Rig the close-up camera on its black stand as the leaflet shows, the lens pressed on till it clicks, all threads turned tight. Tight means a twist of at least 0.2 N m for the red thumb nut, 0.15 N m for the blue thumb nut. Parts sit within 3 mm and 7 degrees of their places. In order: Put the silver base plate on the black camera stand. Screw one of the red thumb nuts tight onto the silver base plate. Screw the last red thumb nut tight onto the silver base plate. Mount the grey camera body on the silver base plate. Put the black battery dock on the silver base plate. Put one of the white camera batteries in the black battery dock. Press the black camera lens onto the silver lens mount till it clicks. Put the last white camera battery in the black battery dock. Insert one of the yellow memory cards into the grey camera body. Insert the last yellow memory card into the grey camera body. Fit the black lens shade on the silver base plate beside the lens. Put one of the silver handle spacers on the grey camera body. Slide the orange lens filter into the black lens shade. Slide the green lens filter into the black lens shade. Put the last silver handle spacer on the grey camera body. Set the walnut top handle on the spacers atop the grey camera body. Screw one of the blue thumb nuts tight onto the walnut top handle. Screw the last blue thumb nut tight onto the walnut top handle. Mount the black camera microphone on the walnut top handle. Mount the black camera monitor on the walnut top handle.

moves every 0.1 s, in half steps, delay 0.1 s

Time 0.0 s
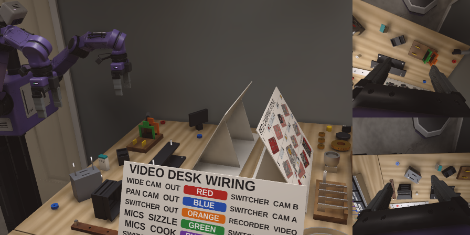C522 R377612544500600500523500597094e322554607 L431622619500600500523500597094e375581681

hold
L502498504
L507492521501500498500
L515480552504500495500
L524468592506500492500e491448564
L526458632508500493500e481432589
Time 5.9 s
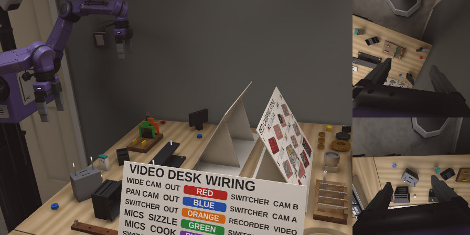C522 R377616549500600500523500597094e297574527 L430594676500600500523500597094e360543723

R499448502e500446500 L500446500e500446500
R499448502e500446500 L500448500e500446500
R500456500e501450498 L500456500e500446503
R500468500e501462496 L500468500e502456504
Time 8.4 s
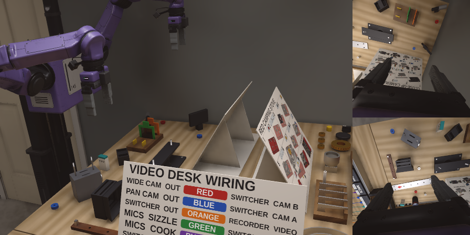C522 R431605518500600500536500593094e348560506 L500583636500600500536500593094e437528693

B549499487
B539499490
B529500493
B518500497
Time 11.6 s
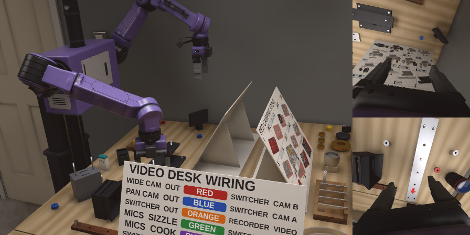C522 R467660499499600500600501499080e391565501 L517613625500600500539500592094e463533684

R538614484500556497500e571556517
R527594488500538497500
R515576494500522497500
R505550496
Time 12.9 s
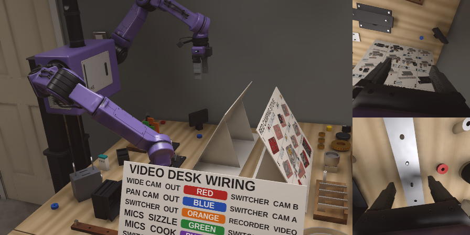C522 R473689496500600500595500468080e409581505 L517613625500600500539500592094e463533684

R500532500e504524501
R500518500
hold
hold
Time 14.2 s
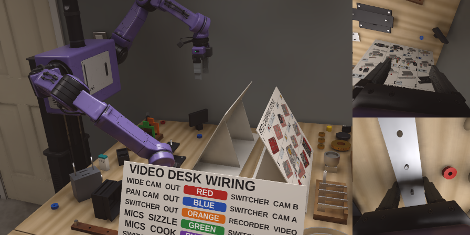C522 R472693496500600500595500468056e410584505 L517613625500600500539500592094e463533684

R499374502e459430488
R499354502e455426490
R499348502e451430492
R502350501
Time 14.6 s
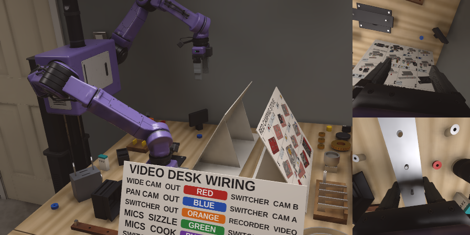C522 R472671496500600500595500468056e402570503 L517613625500600500539500592094e463533684

R500352503500498500500
R501352508500492500500
R499356517500484500500e462448506
R499380534500466500500
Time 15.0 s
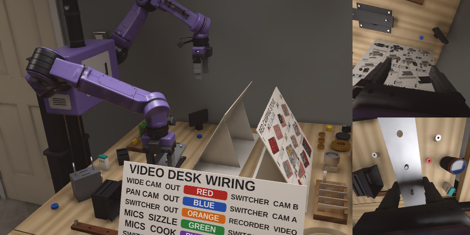C522 R473650497500600500595500470056e397562504 L517613625500600500539500592094e463533684

R498412549500452500500
R497448559500440500500
R499474563500436500500
R498488564500436500500e500502500
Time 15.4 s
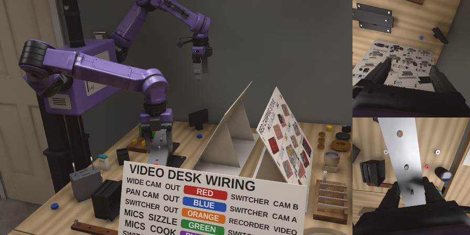C522 R472636504501600500600499497056e392556505 L517613625500600500539500592094e463533684

R497494566500436500500e502506497
R495496565500436500500e504508498
R496494563500436500500e506504499
R498494564500436500500e509504502
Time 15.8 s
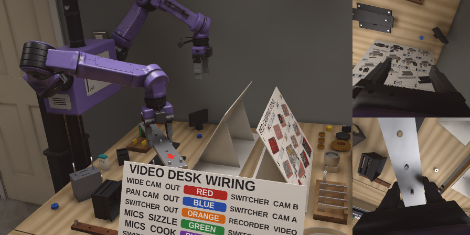C522 R472636516500600500592500539056e392557505 L517613625500600500539500592094e463533684

R498494564500436500500
R497496566500436500500
R495496565500438500500
R497496566500438500500e515506504
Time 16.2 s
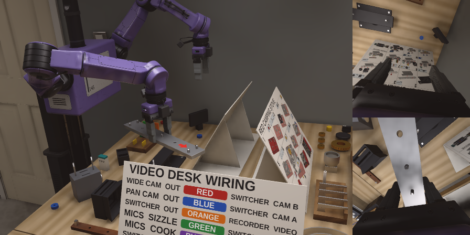C522 R472636526500600500574500567056e394557505 L517613625500600500539500592094e463533684

R496496563500438500500
R498496564500436500500
R496496563500436500500
R498496564500436500500
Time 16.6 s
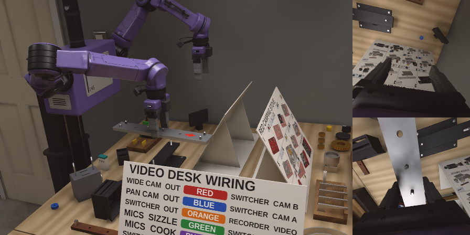C522 R472636536501600500544500590056e396558506 L517613625500600500539500592094e463533684

R496496563500438500500e524510506
R496496563500438500500
R496496563500436500500
R495496565500436500500
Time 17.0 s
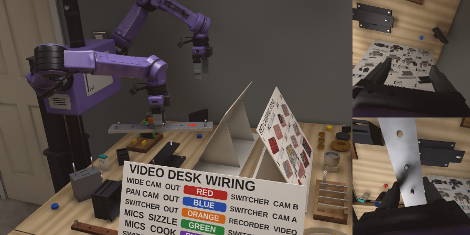C522 R472636548501600500503500600056e401560507 L517613625500600500539500592094e463533684

R497496566500436500500
R497496566500438500500e529506515
R496496563500438500500e530512513
R496496563500436500500
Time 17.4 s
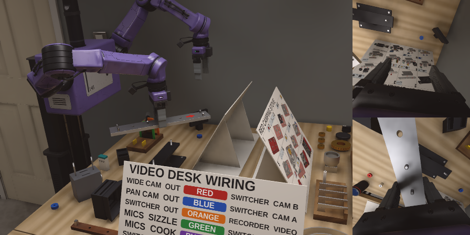C522 R471636557500600500470500595056e405560509 L517613625500600500539500592094e463533684

R496496563500436500500
R496496563500436500500
R496496563500438500500e532512520
R498498564500438500500
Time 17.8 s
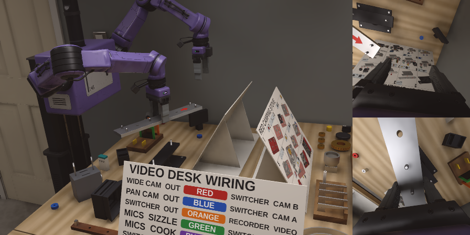C522 R471636569500600500433500574056e412562513 L517613625500600500539500592094e463533684

R496508563500438500500
R497538559500442500500
R496574550501448498500e542552518
R497606536501464498500e540570511
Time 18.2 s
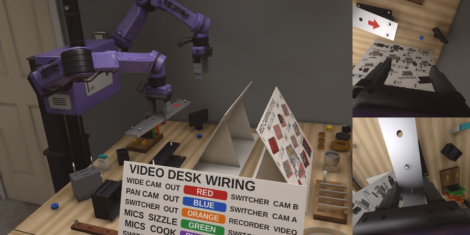C522 R471642579500600500412500547056e418567517 L517613625500600500539500592094e463533684

R498622522500480500500e535574510
R499622507e528570509
R497608500
R498572499
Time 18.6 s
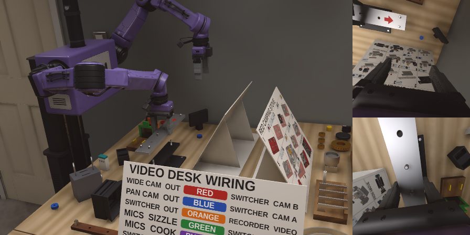C522 R471660582500600500408500538056e423577518 L517613625500600500539500592094e463533684

hold
R497508500
hold
hold
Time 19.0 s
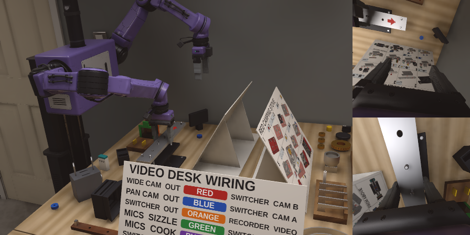C522 R471667582500600500408500539056e425581519 L517613625500600500539500592094e463533684

hold
R500514500
R500528500
R500530500
hold
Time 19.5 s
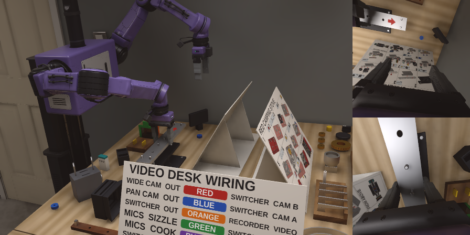C522 R471670582500600500408500539056e425583519 L517613625500600500539500592094e463533684

hold
hold
hold
hold
R496500502503500500500
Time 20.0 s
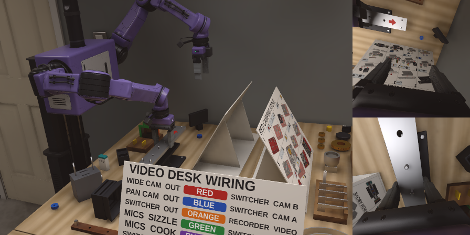C522 R471671581500600500408500539056e425584519 L517613625500600500539500592094e463533684

R494506501
R493510502
R496512499
R497510500
